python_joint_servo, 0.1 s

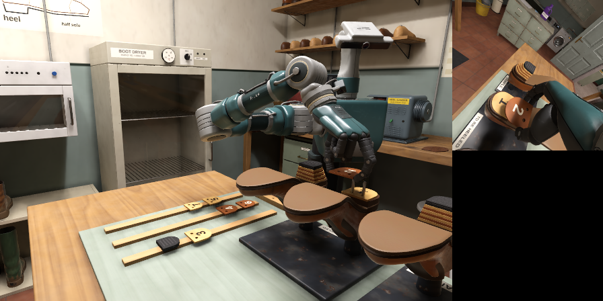R joints 90 61 -64 111 90 -78 14, 515 -163 1030, 1 1 -100, 80 60 1, 52, tips 15 13 125, 24 79 125, 7 80 125, -10 42 57, -22 42 52. Torso joints 581. Base. Camera 1098 -396 1208, -97 -3 -23, -3 100 1
arm.servo_j([1.567, 1.058, -1.108, 1.931, 1.571, -1.360, 0.250])
arm.gripper.move(0.052)
arm.move_thumb(0.015, 0.013, 0.125)
arm.move_index(0.024, 0.079, 0.125)
arm.move_middle(0.007, 0.080, 0.125)
arm.move_ring(-0.010, 0.042, 0.057)
arm.move_little(-0.022, 0.042, 0.052)
torso.move(0.581)
base.move(0.000, 0.000, 0.000)

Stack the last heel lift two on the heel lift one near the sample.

arm.servo_j([1.568, 1.009, -1.116, 1.943, 1.544, -1.359, 0.298])
arm.gripper.move(0.037)
arm.move_thumb(0.015, 0.022, 0.124)
arm.move_index(0.024, 0.075, 0.125)
arm.move_middle(0.006, 0.077, 0.125)
arm.move_little(-0.021, 0.042, 0.052)
